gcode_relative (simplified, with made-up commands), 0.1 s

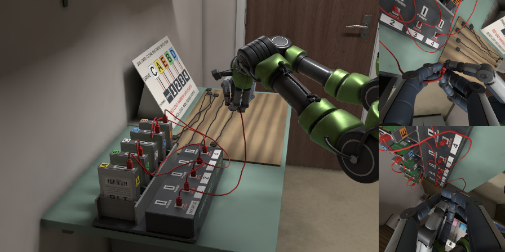R 495 -223 242, 23 72 -66, -83 -21 -52, 4, tips 0 -10 147, 12 7 146, -12 15 148. L 484 -207 244, 21 -32 -92, 35 -86 38, 5, tips 0 11 145, 12 -7 147, -12 -16 146. Base. Camera 314 878 690, 25 -87 -43, -96 -26 -2

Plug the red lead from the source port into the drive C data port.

T1 G91 G1 X0.0 Y0.0 Z0.0 A0.0 B0.0 C0.0 S2.3
T1 M100 (thumb) 0.0 -2.8 0.0
T2 G91 G1 X0.0 Y0.0 Z0.0 A0.0 B0.0 C0.0 S0.0
